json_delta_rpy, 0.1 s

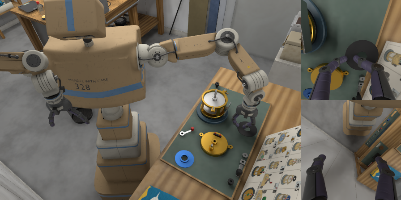R 265 -101 286, 0 0 -100, 0 100 0, 126, tips 0 -74 146, 0 74 147. L 191 672 76, 0 0 -100, 41 91 0, 14, tips 0 14 146, 0 -17 146. Base. Camera 824 284 999, -68 -5 -74, 2 100 -8

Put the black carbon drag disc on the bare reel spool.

{"left": {"position": {"x": 2.8, "y": -8.8, "z": 13.5}, "grip": 0.00}}
